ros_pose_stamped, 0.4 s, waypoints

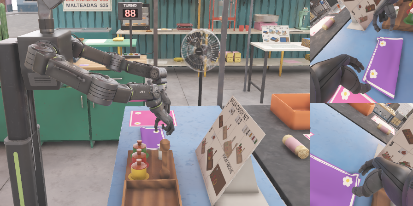R 559 -101 81, -23 18 -96, 96 -8 -25, 40, tips 13 13 105, 20 66 105, 5 66 105, -8 34 55, -18 33 50. L 551 108 94, -41 -3 -91, -78 52 34, 40, tips 12 -13 104, 20 -65 105, 5 -66 105, -8 -33 55, -18 -32 50. Base. Camera 479 -1520 670, 3 95 -31, 100 -3 0
right_pose: {position: {x: 0.5586, y: -0.1007, z: 0.0811}, orientation: {x: -0.735, y: -0.662, z: 0.027, w: 0.146}}
right_gripper: {position: 0.0403}
right_thumb: {thumb_x: 0.0125, thumb_y: 0.0129, thumb_z: 0.1046}
right_index: {index_x: 0.0196, index_y: 0.0658, index_z: 0.1051}
right_middle: {middle_x: 0.0053, middle_y: 0.0658, middle_z: 0.1051}
right_ring: {ring_x: -0.0084, ring_y: 0.0339, ring_z: 0.0555}
right_little: {little_x: -0.0179, little_y: 0.0325, little_z: 0.0499}
left_pose: {position: {x: 0.5507, y: 0.1078, z: 0.0941}, orientation: {x: 0.481, y: -0.850, z: -0.090, w: 0.193}}
left_gripper: {position: 0.0398}
left_thumb: {thumb_x: 0.0123, thumb_y: -0.0133, thumb_z: 0.1045}
left_index: {index_x: 0.0197, index_y: -0.0654, index_z: 0.1053}
left_middle: {middle_x: 0.0050, middle_y: -0.0661, middle_z: 0.1049}
left_ring: {ring_x: -0.0080, ring_y: -0.0333, ring_z: 0.0553}
left_little: {little_x: -0.0177, little_y: -0.0324, little_z: 0.0498}
base: {forward: 0.0000, left: 0.0000, turn_left: 0.000}

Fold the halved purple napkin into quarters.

right_pose: {position: {x: 0.5431, y: -0.0881, z: 0.0727}, orientation: {x: -0.822, y: -0.566, z: 0.009, w: 0.052}}
right_gripper: {position: 0.0402}
right_thumb: {thumb_x: 0.0126, thumb_y: 0.0127, thumb_z: 0.1046}
right_middle: {middle_x: 0.0053, middle_y: 0.0651, middle_z: 0.1050}
right_ring: {ring_x: -0.0085, ring_y: 0.0338, ring_z: 0.0555}
right_little: {little_x: -0.0173, little_y: 0.0325, little_z: 0.0492}
left_pose: {position: {x: 0.5369, y: 0.1088, z: 0.0906}, orientation: {x: 0.336, y: -0.926, z: -0.097, w: 0.139}}
left_gripper: {position: 0.0397}
left_thumb: {thumb_x: 0.0124, thumb_y: -0.0138, thumb_z: 0.1045}
left_index: {index_x: 0.0196, index_y: -0.0651, index_z: 0.1053}
left_middle: {middle_x: 0.0050, middle_y: -0.0654, middle_z: 0.1048}
left_ring: {ring_x: -0.0080, ring_y: -0.0341, ring_z: 0.0546}
left_little: {little_x: -0.0178, little_y: -0.0328, little_z: 0.0493}
base: {forward: -0.0001, left: 0.0001, turn_left: 0.000}
